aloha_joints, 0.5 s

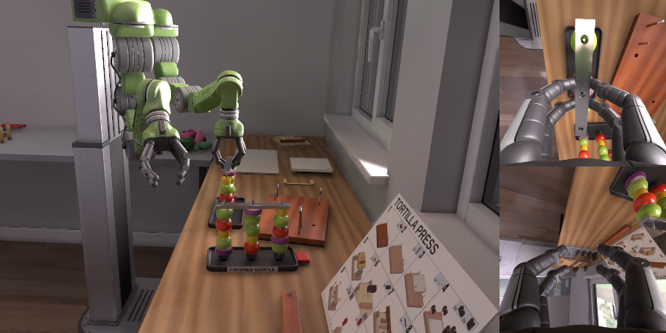R joints 63 -23 50 110 139 114 56, 274 -609 247, 26 -64 -72, 93 38 0, 44, tips 18 -30 147, 18 30 147, -18 30 146, -18 -30 147. L joints -55 27 46 39 122 146 -3, 395 -249 182, 0 0 -100, 100 1 0, 15, tips 19 15 145, 18 -16 145, -18 -16 145, -18 15 145. Torso joints 733. Base. Camera 506 -1597 585, -3 96 -29, 100 4 2
[-0.955, 0.470, 0.798, 0.686, 2.124, 2.546, -0.056, 0.12, 0.019, 0.015, 0.145, 0.018, -0.016, 0.145, -0.018, -0.016, 0.145, -0.018, 0.015, 0.145, 1.099, -0.398, 0.871, 1.916, 2.430, 1.983, 0.979, 0.35, 0.018, -0.030, 0.147, 0.018, 0.030, 0.147, -0.018, 0.030, 0.146, -0.018, -0.030, 0.147, 0.733, 0.000, 0.000, 0.000]

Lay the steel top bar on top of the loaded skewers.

[-0.954, 0.464, 0.767, 0.709, 2.148, 2.515, -0.033, 0.00, 0.019, -0.013, 0.129, 0.018, 0.025, 0.118, -0.018, 0.025, 0.118, -0.018, -0.026, 0.119, 1.099, -0.398, 0.871, 1.917, 2.430, 1.983, 0.979, 0.35, 0.018, -0.030, 0.147, 0.018, 0.030, 0.147, -0.018, 0.030, 0.146, -0.018, -0.030, 0.147, 0.733, 0.000, 0.000, 0.000]
